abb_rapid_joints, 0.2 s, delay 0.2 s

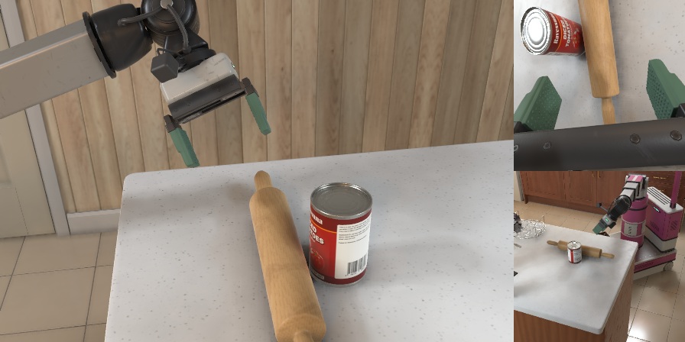R joints -53 106 224 243 -38 -89 -81, 643 736 150, 64 -19 -75, -65 -66 -38, 94. Camera 1099 225 510, -54 67 -51, 79 61 -3
MoveAbsJ [-52.7,106.1,224.3,243.2,-38.5,-89.1,-80.5], vmax, fine, tool0;
g_MoveTo 94.0;

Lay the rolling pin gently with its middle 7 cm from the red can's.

MoveAbsJ [-52.6,106.5,223.4,242.3,-38.1,-89.5,-80.6], vmax, fine, tool0;
